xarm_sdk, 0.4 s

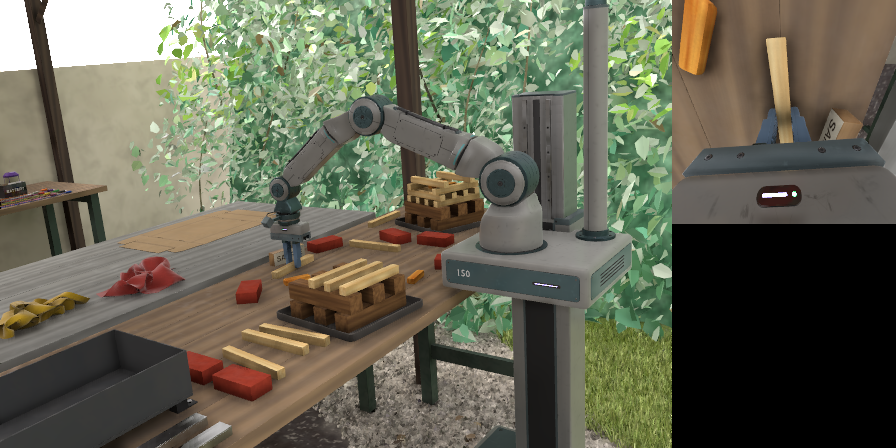R 147 -637 19, -1 0 -100, 11 -99 0, 19. Base. Camera 1495 692 585, -74 -63 -24, -63 77 -9
arm.set_servo_cartesian([146.5, -637.5, 18.8, 180.0, 0.3, 6.3])
arm.set_gripper_position(146)
base.move(0.0, 0.0, 0.0)

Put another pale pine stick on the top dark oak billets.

arm.set_servo_cartesian([151.0, -631.0, 56.9, 180.0, 0.4, 6.3])
arm.set_gripper_position(93)
